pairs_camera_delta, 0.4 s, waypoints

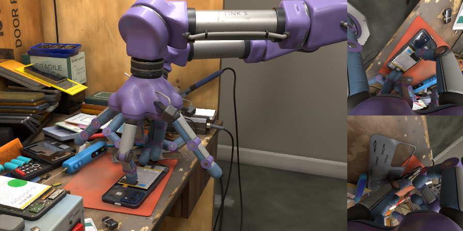R -62 96 876, -10 94 -33, -18 -34 -92, 5, tips 0 9 173, 35 0 132, 0 34 132, -34 0 132. L -59 93 801, -6 93 36, -36 31 -88, 80, tips 0 50 179, 146 0 158, 0 -50 179, -146 0 158. Camera 405, 1 -94 -34

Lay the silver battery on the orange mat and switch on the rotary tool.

R: position x=+3 y=+11 z=+4 rotation rx=+0.6 ry=+0.1 rz=-0.7 grip=+32 thumb thumb_x=+0 thumb_y=-34 thumb_z=+16 index index_x=+0 index_y=+0 index_z=+0 middle middle_x=+0 middle_y=+0 middle_z=+0 ring ring_x=+0 ring_y=+0 ring_z=+0 | L: position x=-1 y=+1 z=+1 rotation rx=+0.0 ry=+0.1 rz=+0.0 grip=+1 thumb thumb_x=+0 thumb_y=+0 thumb_z=-1 index index_x=+0 index_y=+0 index_z=+0 middle middle_x=+0 middle_y=+0 middle_z=+0 ring ring_x=+0 ring_y=+0 ring_z=+0
